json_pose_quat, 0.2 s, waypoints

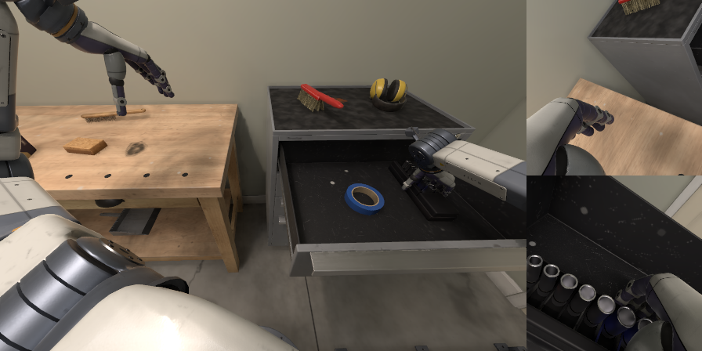R 737 -237 17, 10 6 -99, 47 -88 0, 69, tips 15 6 124, 21 90 126, 4 90 125, -13 90 121, -28 97 106. L 352 457 317, 0 0 -100, -100 0 0, 96, tips 15 12 123, 21 -106 124, 4 -106 125, -13 -107 122, -28 -104 102. Base. Head 28 44. Camera 122 39 466, 64 34 -69, 47 -88 0
{"right": {"position": [0.737, -0.237, 0.017], "rotation": [0.016, -0.969, -0.240, -0.057], "gripper": 0.069, "thumb": [0.015, 0.006, 0.124], "index": [0.021, 0.090, 0.126], "middle": [0.004, 0.090, 0.125], "ring": [-0.013, 0.090, 0.121], "little": [-0.028, 0.097, 0.106]}, "left": {"position": [0.352, 0.457, 0.317], "rotation": [0.000, 0.707, -0.707, 0.000], "gripper": 0.096, "thumb": [0.015, 0.012, 0.123], "index": [0.021, -0.106, 0.124], "middle": [0.004, -0.106, 0.125], "ring": [-0.013, -0.107, 0.122], "little": [-0.028, -0.104, 0.102]}, "base": [0.000, 0.000, 0.000], "head": [0.494, 0.764]}

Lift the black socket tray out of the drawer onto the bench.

{"right": {"position": [0.734, -0.240, 0.033], "rotation": [0.016, -0.969, -0.239, -0.057], "gripper": 0.054, "thumb": [0.018, 0.050, 0.114], "index": [0.020, 0.064, 0.124], "middle": [0.005, 0.075, 0.123], "ring": [-0.013, 0.084, 0.122], "little": [-0.028, 0.096, 0.107]}}
